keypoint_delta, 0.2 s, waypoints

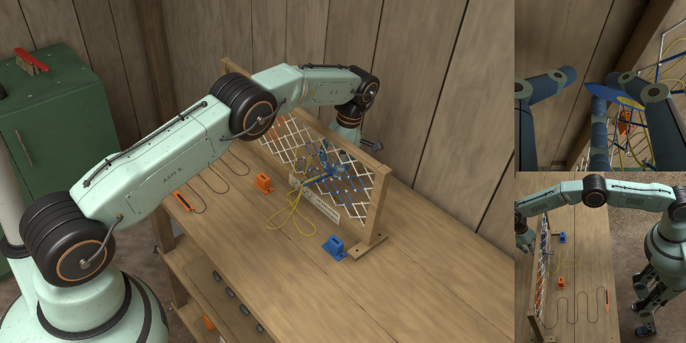R 193 829 907, -13 99 -7, -87 -14 -48, 30, tips 0 -36 147, 15 6 148, -15 7 148. Base. Camera 1742, -1 68 74, 100 1 0

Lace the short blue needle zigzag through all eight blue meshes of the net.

R501497500488498494514502508i493499498m506499498 B500500500
